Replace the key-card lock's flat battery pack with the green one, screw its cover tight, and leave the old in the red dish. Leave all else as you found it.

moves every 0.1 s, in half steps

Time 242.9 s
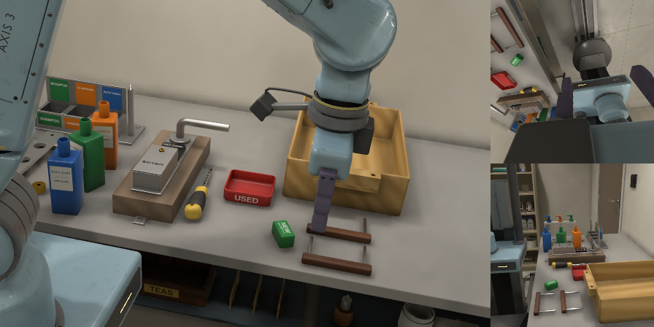C529 R533595393500600500481500402072e459508384

R500500500500500500460
R494504513500494500460
R484512530500484500460
R472520554500472500460
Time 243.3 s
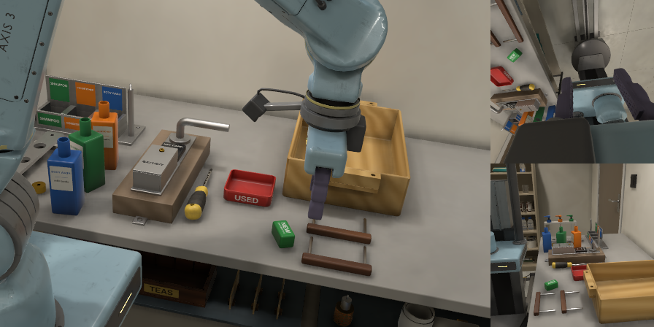C529 R530596398500600500489500401045e459507385

R463528572500462500470
R454534592500452500500
R447538602500446500500
R444540607500442500500
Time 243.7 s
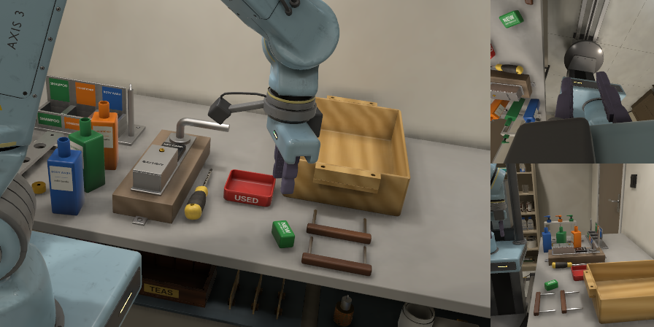C529 R520604418500600500527500404027e458507389

R444540610500440500500
R444540610500442500500
R441542610500442500500
R443542612503442500500
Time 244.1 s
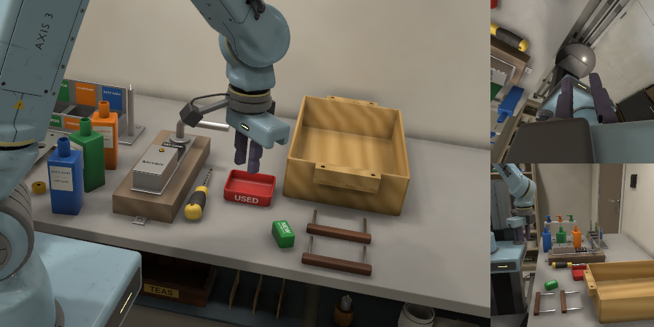C529 R507613443500600499566500425022e461509396

R443540612503442500500
R444540610500442500500
R443544612500440500500
R446548607500444500500
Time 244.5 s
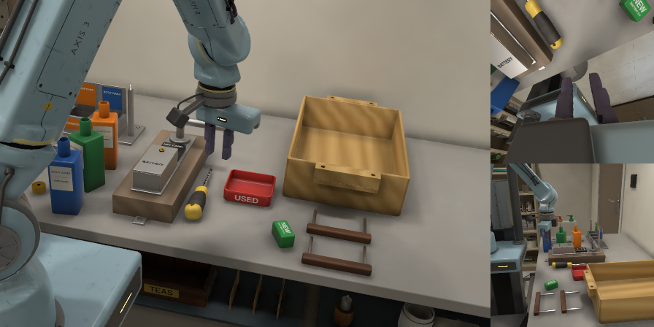C529 R494623467500600500592500461022e468515410

R449554599501448498500
R461560575503460500500
R476566547502476501500
R492560521500490500500
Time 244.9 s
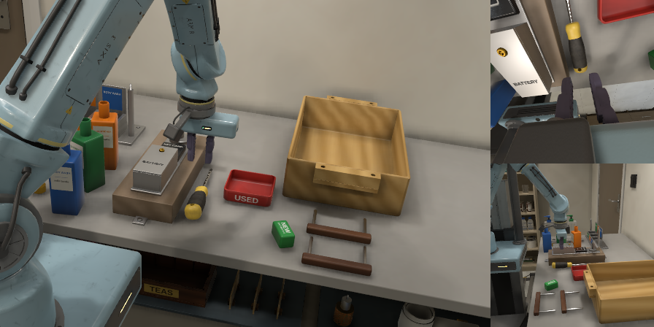C529 R487637481500600500599500486022e474524425

R500546507
R500526500
hold
hold
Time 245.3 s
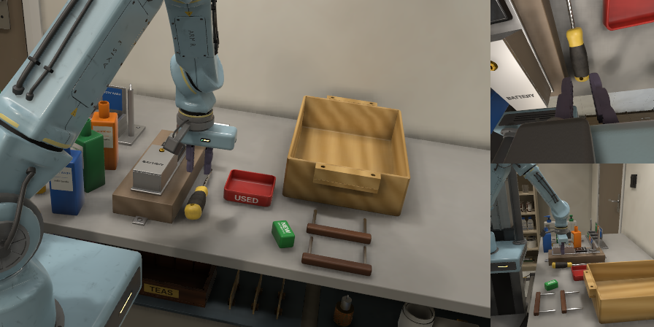C529 R487642482500600500599500487022e476528429

R501500498
hold
R502502504502500501497
R506508519500500503500
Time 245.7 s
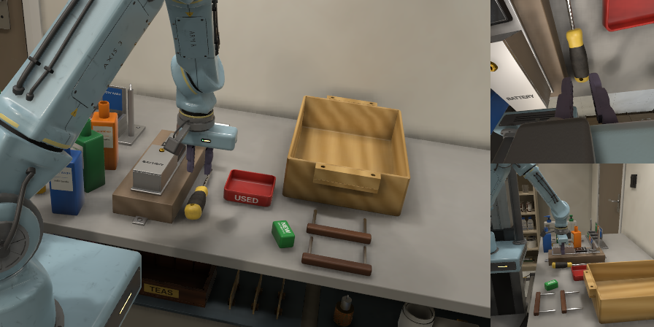C529 R487642482499600500599501487019e477528429

R512516535500500507500
R515526552500500510500
R518534557500502510500
R515544552501502508500
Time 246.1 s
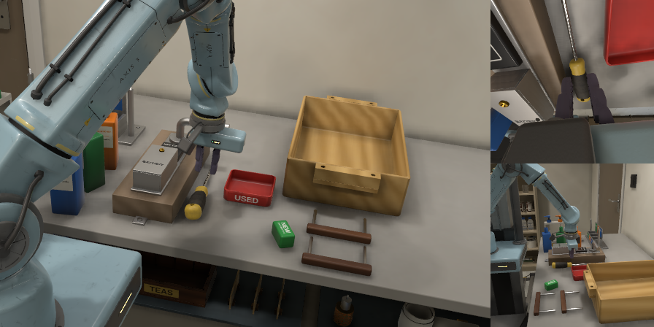C529 R490648493493600500599507486019e483537435

R509548536501500506500
R502550518500500503500
R498546506
R498536499
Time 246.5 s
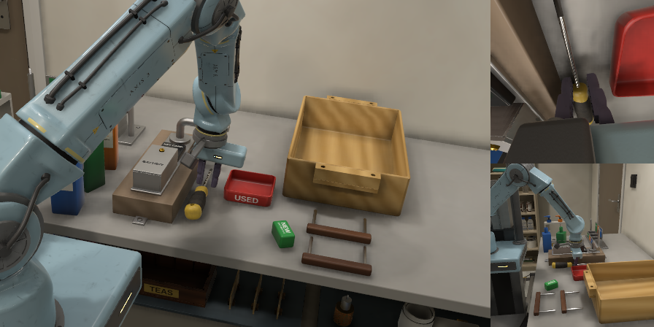C529 R491659497491600500599509486019e487546441

R501524498
hold
R502502501
R500500500502500501481
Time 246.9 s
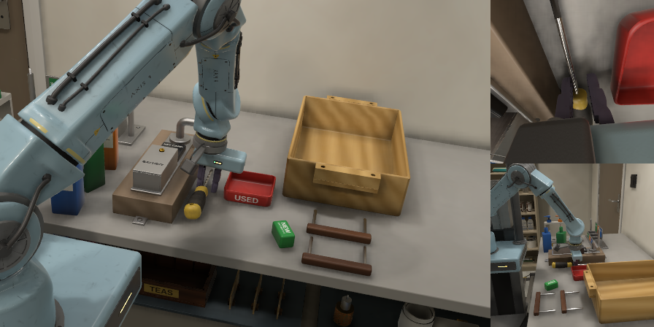C529 R491661497491600501599509486019e488548443

hold
hold
hold
hold
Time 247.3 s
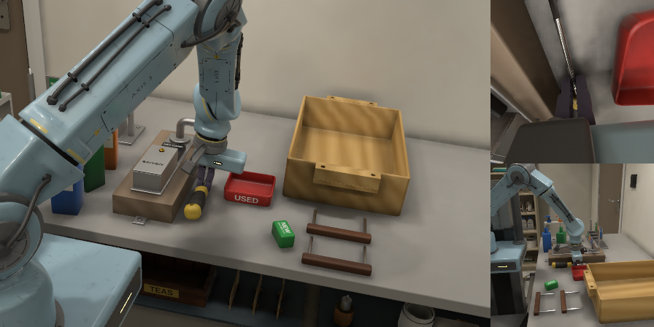C529 R491661497490600501598510486005e488548442

hold
hold
hold
R507500497
R512500496498500499537
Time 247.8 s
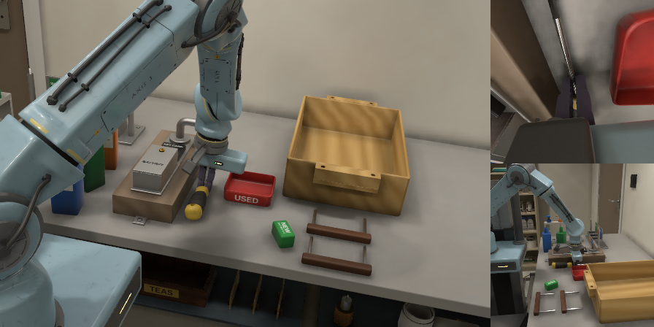C529 R492661496490600501598510486005e489548442

R511498498
R503498502500500500500
R500500500
hold
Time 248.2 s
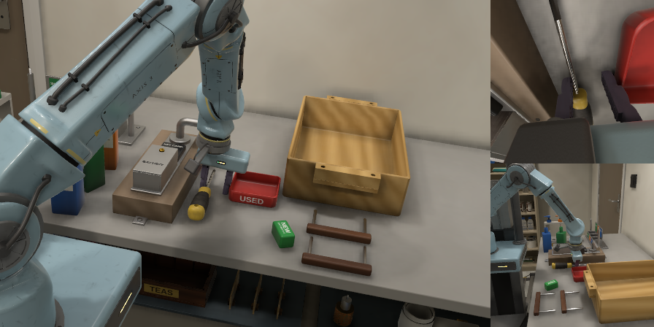C529 R492660496491600501599509486042e489548442

hold
hold
hold
R483502493
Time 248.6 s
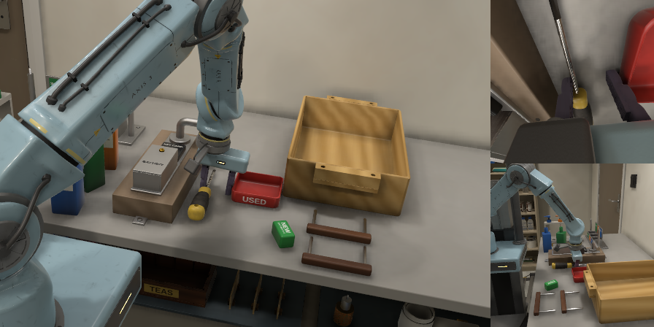C529 R492660496491600501599509486043e489548442

R468500482500500500500
R470502459500500497500
R482502438499500494500
R491502427499500492500
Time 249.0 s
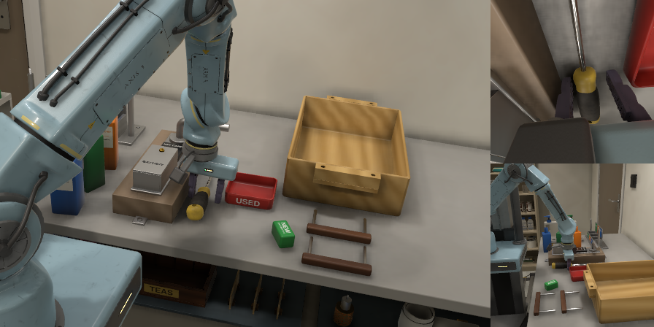C529 R487661486494600500599506486043e485542440

R490502431499500492500
R493504448499500494500
R495504465498500496500
R497504480
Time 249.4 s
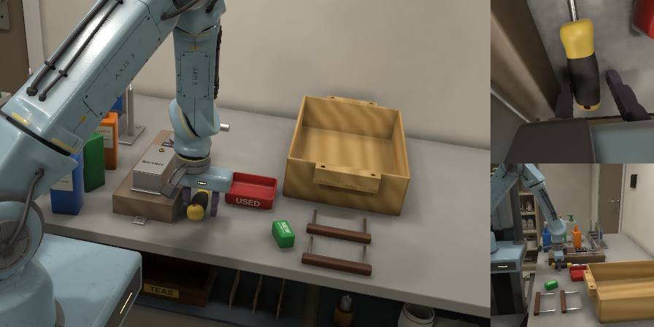C529 R486661476499600499599501486043e481537438

R499500494
hold
hold
hold
R500500497501502498500
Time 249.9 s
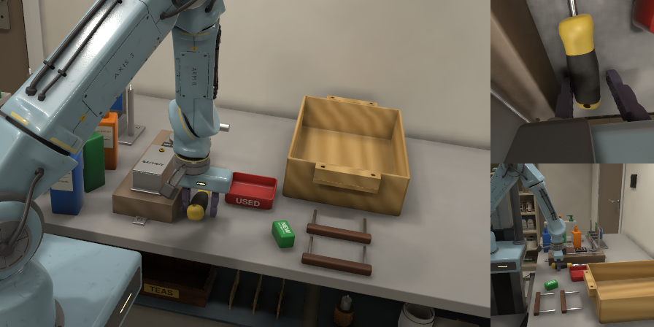C529 R486661475499600499599501485043e480537438

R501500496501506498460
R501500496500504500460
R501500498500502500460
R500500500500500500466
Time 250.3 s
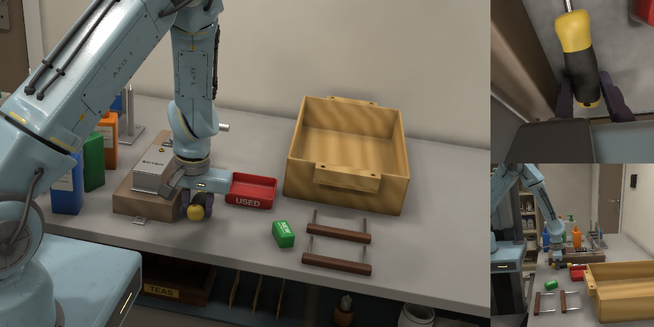C529 R486661475499600500599501483033e480537438

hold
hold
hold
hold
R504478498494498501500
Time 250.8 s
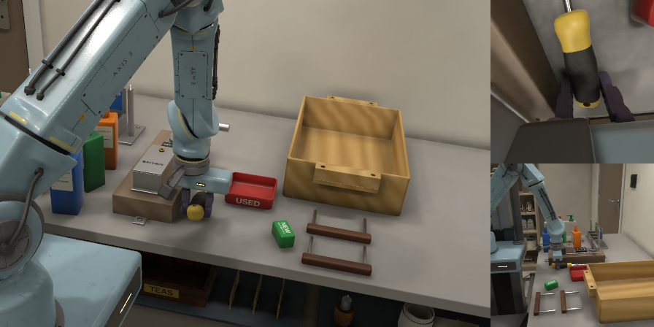C529 R486661474499600499599501483033e480537438

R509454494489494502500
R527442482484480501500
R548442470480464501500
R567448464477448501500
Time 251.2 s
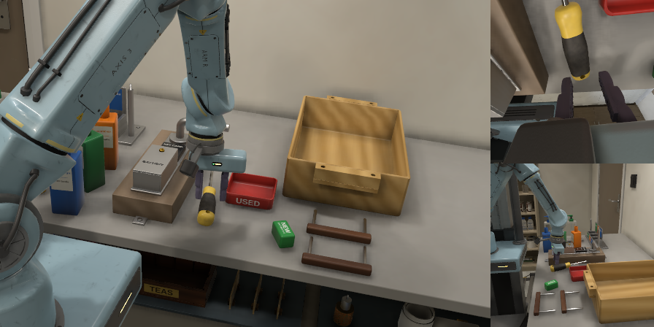C529 R494648470500599486600500504034e481532431

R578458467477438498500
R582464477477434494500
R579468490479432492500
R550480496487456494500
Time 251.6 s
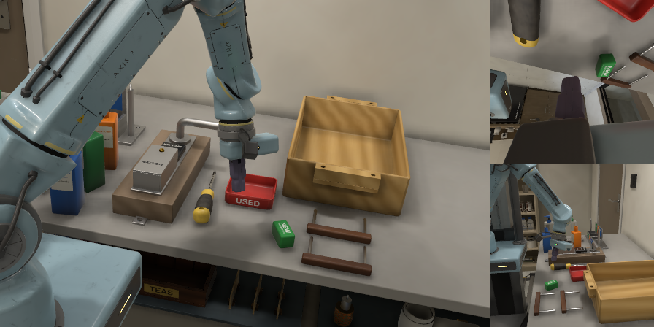C529 R511641466514595474587501550000e484531427

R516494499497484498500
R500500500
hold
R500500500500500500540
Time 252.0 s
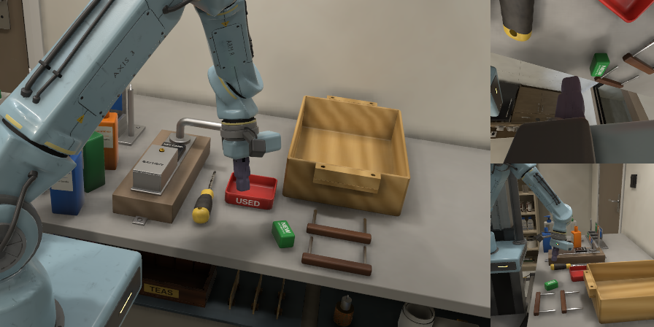C529 R511641466515595474585501552000e483531427

R488502504504510501540
R470510508510524503540
R451516514519540504535
R434522520525554506500
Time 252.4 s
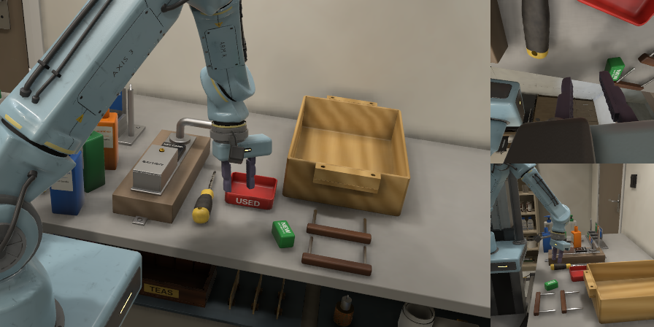C529 R503643468508598481595498531041e483531427

R429522521525558506500
R431520522525556506500
R444516517521548505500
R462512512515534503500
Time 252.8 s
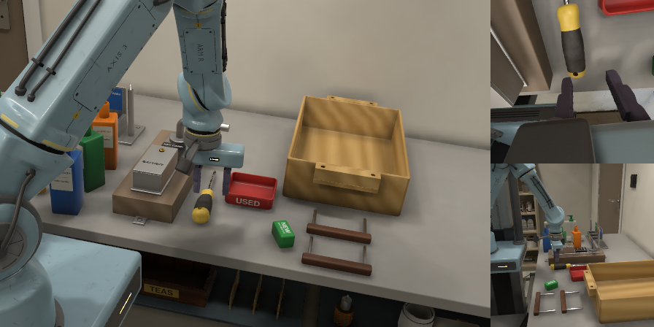C529 R490647472500600497600500493043e480529427

R480508508508520503500
R490502503503506502500
hold
hold
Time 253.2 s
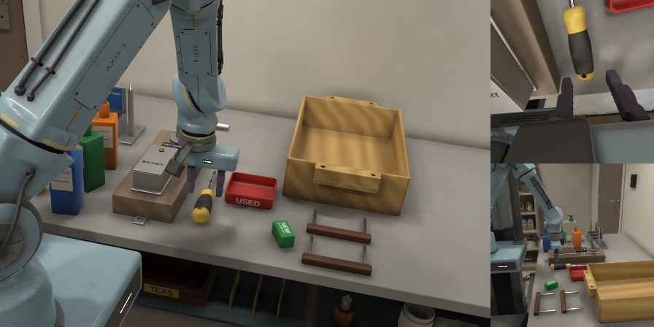C529 R488648473499600499599501488043e479529428

R500504500
R500520500
R500538500500498500500
R500548500
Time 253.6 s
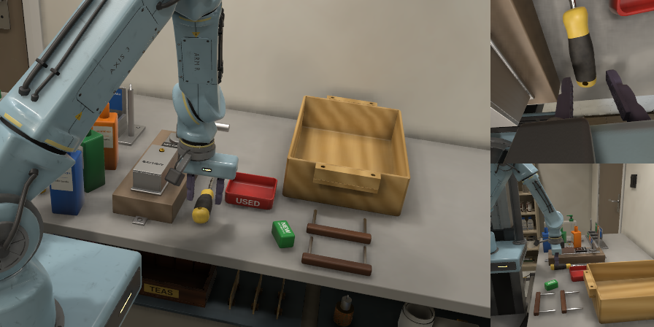C529 R488653473499600499599501489043e480531430

R501548498501498498500
R501540498
R503528500
R503514500
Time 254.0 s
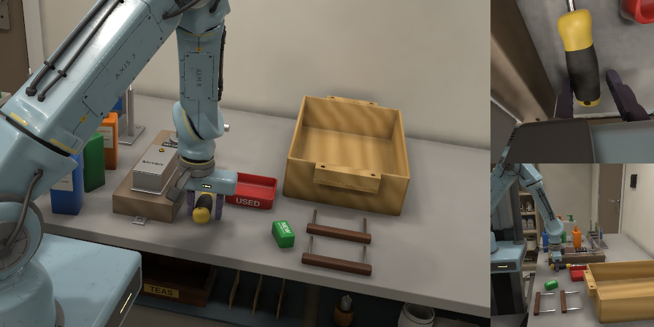C529 R488661472499600500599501489043e482536436

hold
hold
R500500500500500500460
R500500500500500500460
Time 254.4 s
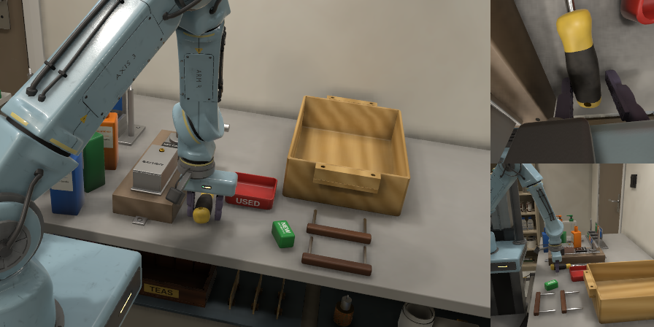C529 R488661472499600500599501489038e482537436

R500500500500500500460
R500500500500500500466
hold
hold
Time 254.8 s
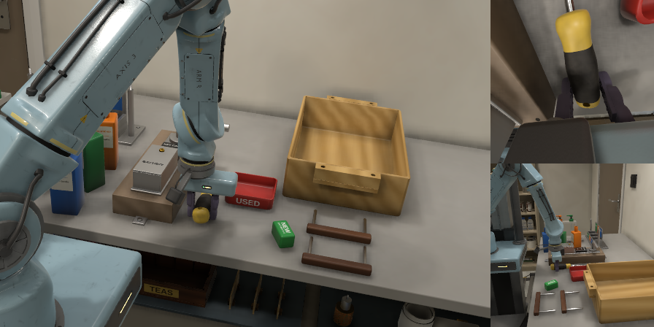C529 R488661472499600500599501489032e482537436

hold
hold
R503476500494498501500
R509450494487492501500
R533438482483476500500
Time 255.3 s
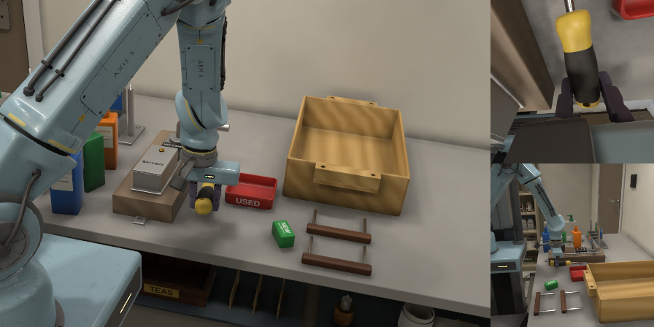C529 R490654471499600493600500494032e482534433

R557438472478458499500
R575444470475444497500
R581454476475436494500
R581460489476430493500
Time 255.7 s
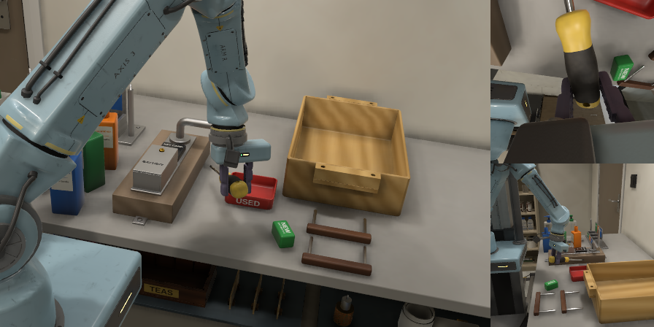C529 R507643466509597477593501538032e484531427

R580464501478426489500
R567472513480426486500
R556476525484426484500
R544484531489426485500
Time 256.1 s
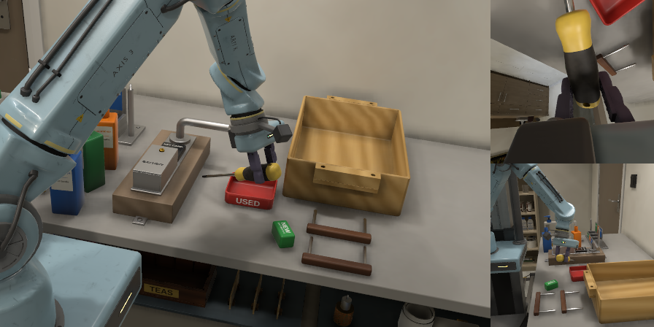C529 R521637470533591475558501581032e483531428

R527492534493432485500
R510500534495440487500
R496500534497450490504
R481494523500472497500
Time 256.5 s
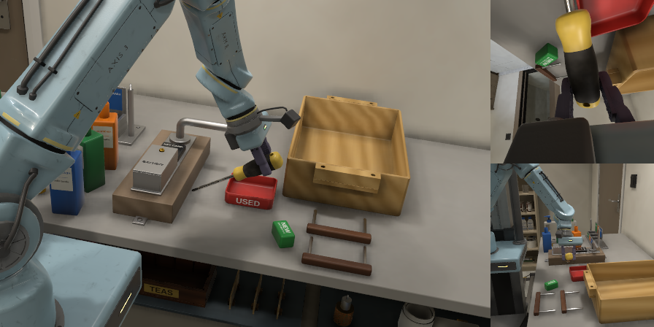C529 R522636476548587489521501598033e480531430

R470486511503492507500
R463472508504498515500
R454462509504500522500
R449456510504500525500
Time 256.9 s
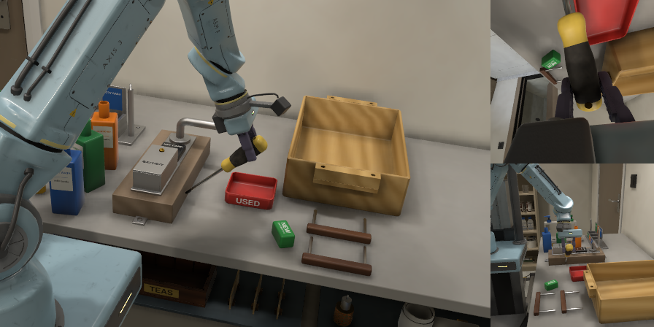C529 R513630479537592492519501598033e477527426

R447460509504500525500
R446464511505500523500
R445468512504502522500
R440472512504502522500
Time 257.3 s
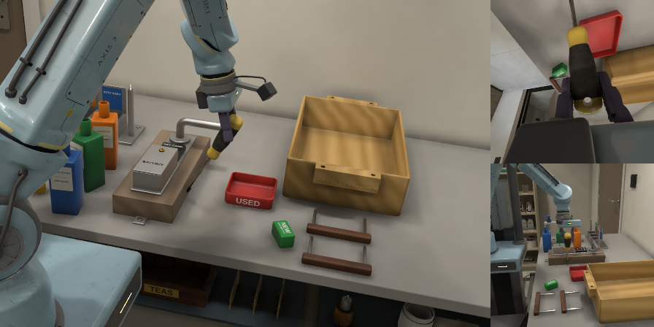C529 R501622481521598495519501598032e476523420

R437478512504500525500
R435484512504500525500
R436488514505500523500
R446492511505500521500
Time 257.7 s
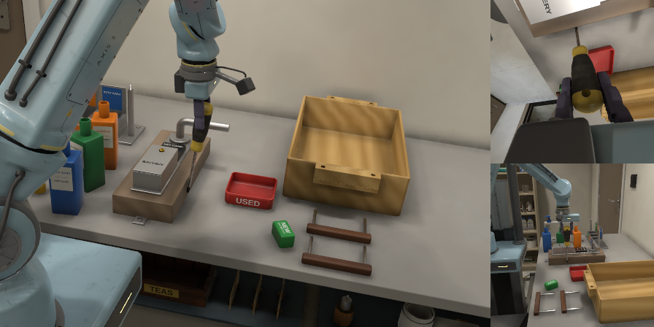C529 R487618484505600498519501598032e475521417

R461496507503500517490
R479500505
R490500503
hold
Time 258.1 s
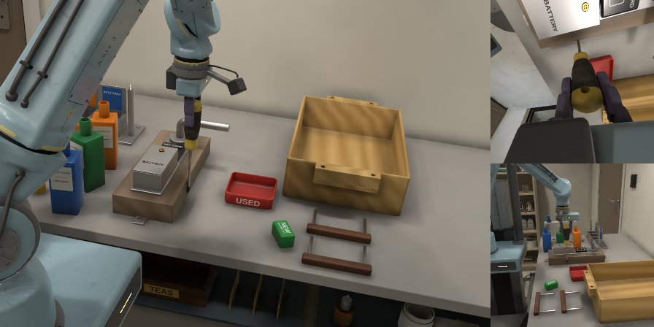C529 R484618484501600499519501598031e476521417

R497500500501500506500
hold
hold
R489490502499502494500
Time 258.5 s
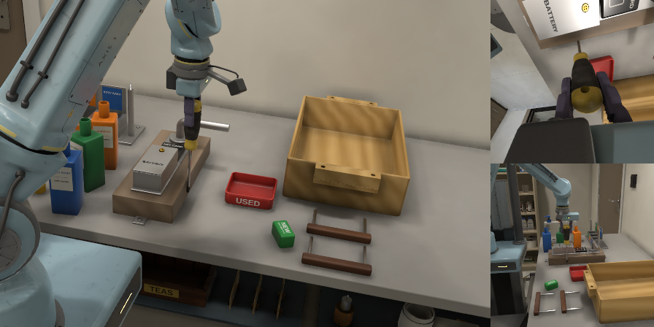C529 R484618484500600499520501598031e476521417

R483480503498510486500
R485466504498538489500
R494458505500566497500
R495454507500584500500
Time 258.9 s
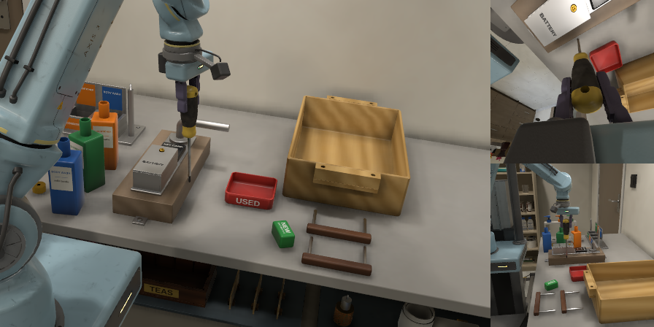C529 R481610485505600496553501585031e468518417

R491452509498594499500
R492454511498596499500
R492454514500598500500
R494458515499600502500
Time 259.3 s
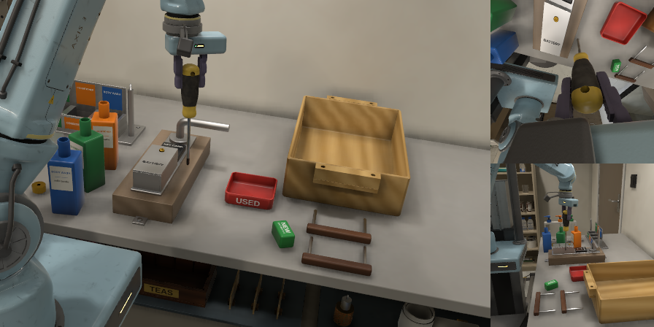C529 R479600488501600492596501527031e462516418

R493462517497602500500
R492466521498602499500
R491470523498606499500
R489478522500606500500
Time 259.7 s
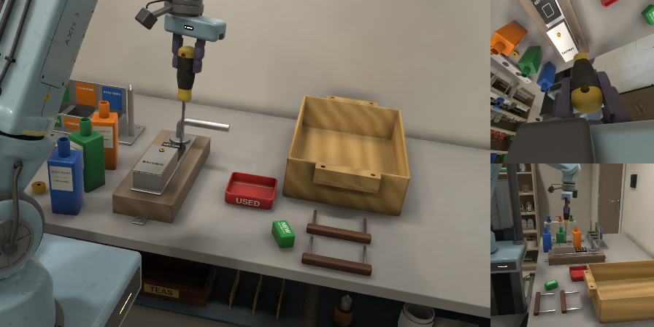C529 R477593493495600492586500450031e459516421

R489484522500604500500
R487490522500604500500
R484496523499604502500
R483500520498600499500
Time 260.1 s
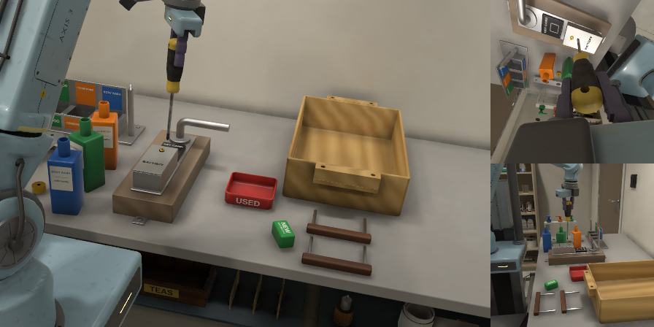C529 R474591498491600497525500403031e455516424

R487502515498598499500
R490508510500590500500
R494512505500578500500
R498514503500560500500
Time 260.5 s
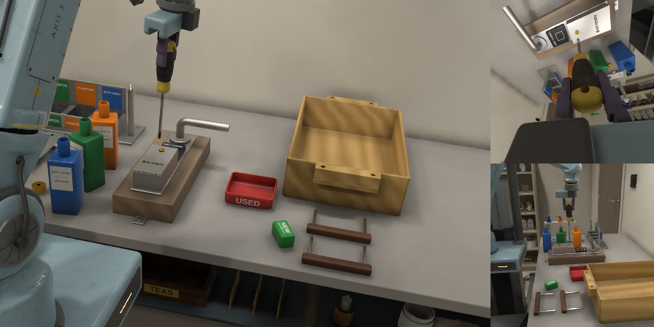C529 R472593500492600502462499407031e451516425

R501514498499540502500
R504510498499520502500
R501502498500506500500
hold
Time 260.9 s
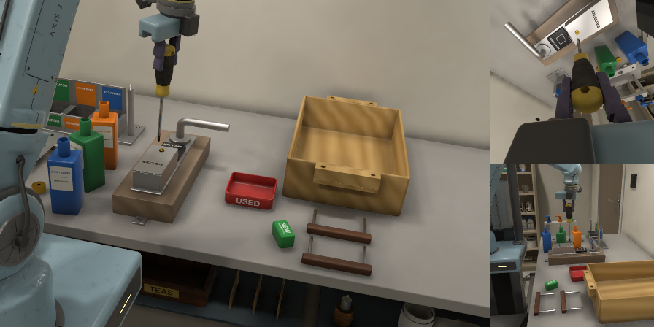C529 R472595499492600503450499414031e451515425

hold
hold
R499502502496500495500
R499502502494500491500
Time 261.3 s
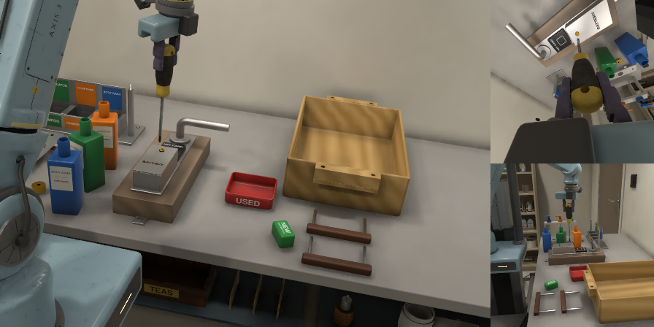C529 R472595500495600502450499413031e450516425

R499502502496500492500
hold
hold
hold
R500506497
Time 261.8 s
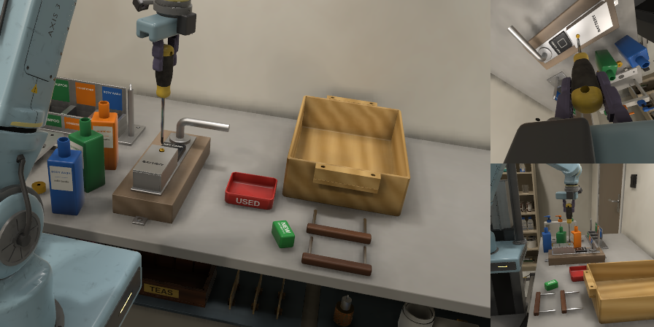C529 R472595500497600500450499414031e449516426

R500514497
R501520498
R500520500500492500500
R493512503500452500500
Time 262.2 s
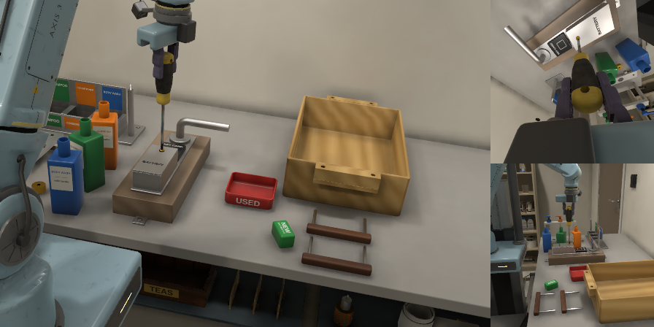C529 R472599499497600501456499410031e450516427

R488506504500412500500
R486506502499392502500
R486504500499388502500
R485504497500388500500
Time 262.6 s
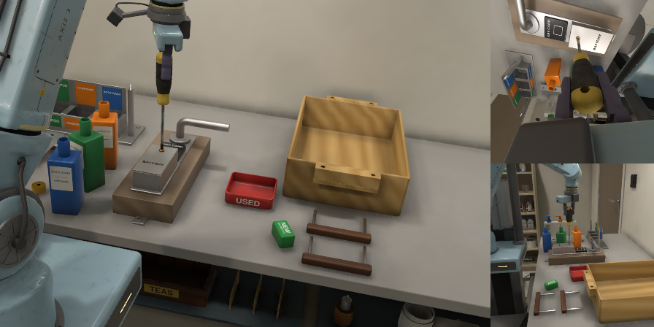C529 R469599500497600499534500406031e453517426

R485504494500388500500
R487504491500386500500
R491504489500388500500
R493504485500388500500
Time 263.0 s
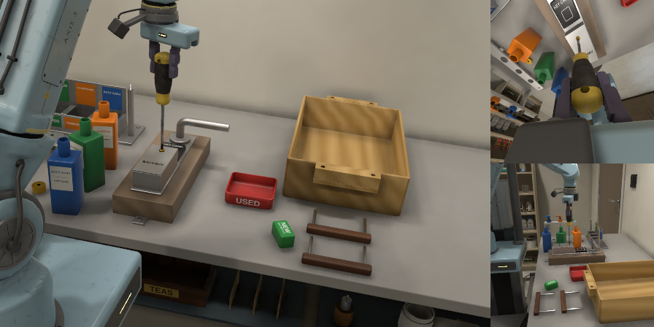C529 R466599498498600497593500463031e456517424

R496504485500388500500
R500504486500390500500
R503504485500394500500
R505504486500394500500
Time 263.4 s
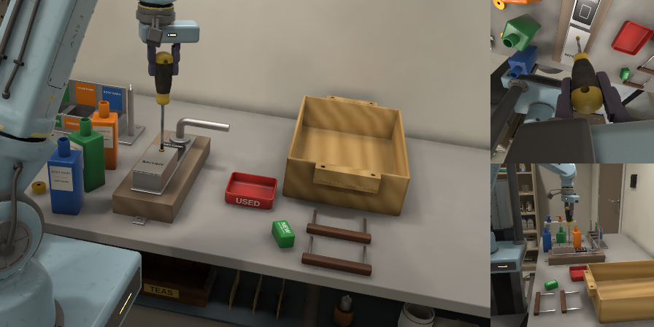C529 R466599495500600497591501542031e460516421

R506504487500394500500
R510504490500394500500
R513504489500394500500
R515504493500392500500
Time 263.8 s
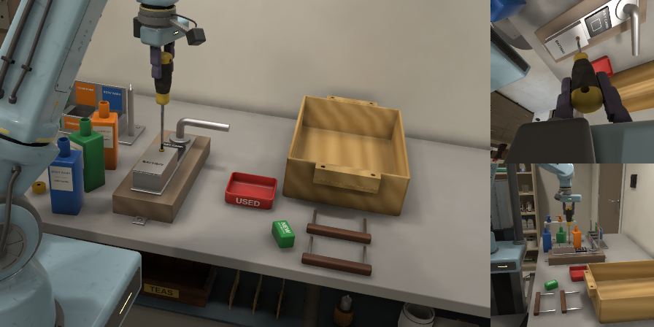C529 R468599493501600499533501595031e464516418

R515504496500392500500
R511496498500420500500
R506486499500464500500
R498482499500520500500
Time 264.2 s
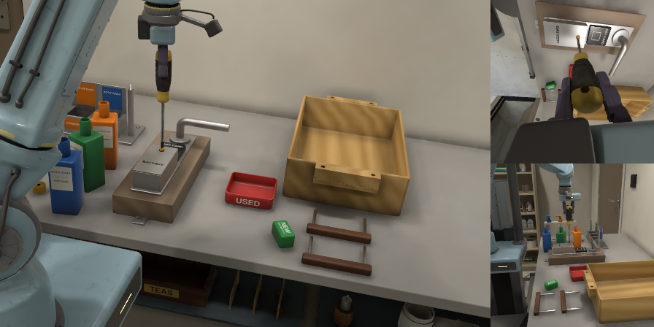C529 R470597492502600500489501599031e468517416

R490488500500570500500
R488496504500598500500
R487500508498604499500
R489500509498604499500
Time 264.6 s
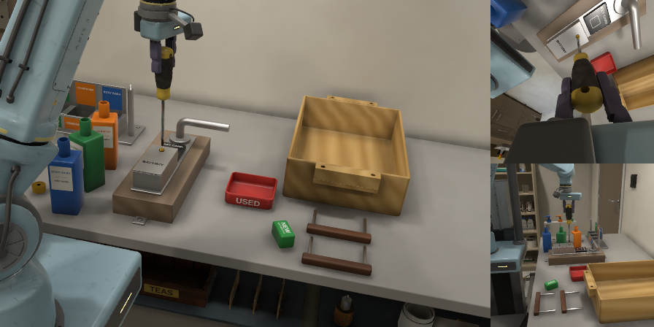C529 R467596493501600497558502582031e463516417

R490498510501606498500
R492498511501604498500
R495500514498604499500
R497500515498604499500
